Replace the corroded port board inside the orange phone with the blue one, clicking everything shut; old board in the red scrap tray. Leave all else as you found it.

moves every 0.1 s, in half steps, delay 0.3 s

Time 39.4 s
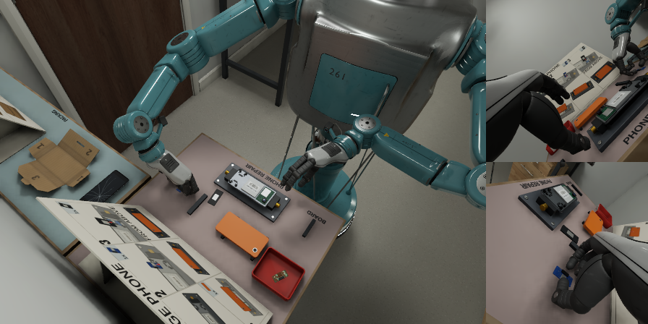C554 R462685363500600500582500442009t518529606i518564607m506543574e464630439 L535663355445573460559568543072t515497624i521410625m504410626e629633335

Rt500505500i500496501
hold
Ri500496501
Ri501495500
Rt500497500i500499500
Rt500500499i500498499m500500499
Rt500502498i500498498m500500497
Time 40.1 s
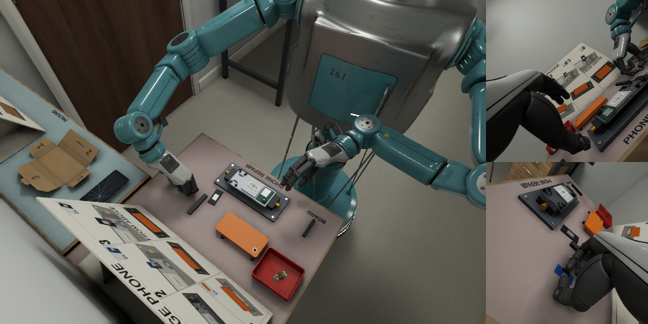C554 R462684363500600500581500442004t518533606i518561608m506543574e465630439 L535663355445573460559568543072t515497624i521410625m504410626e629633335

Ri500497499
R498498501m500500497
R498492501t500502499m500500497
R500486500m500500497
R500480500i501496498m500500497
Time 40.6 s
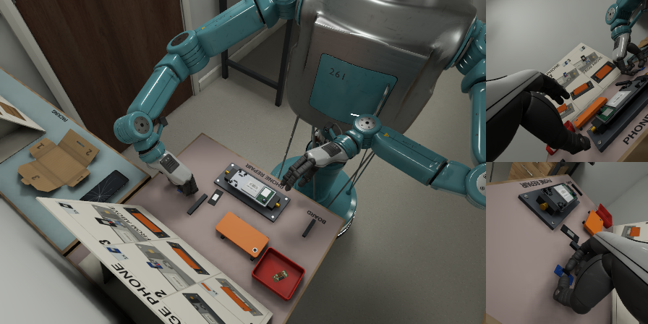C554 R462685363500600500581500442004t518533606i518560607m507543572e465630439 L535663355445573460559568543072t515497624i521410625m504410626e629633335

R499474498
R500464500m500500497
R515460502e488482511
R541462504
R566474506500502500500m500501499
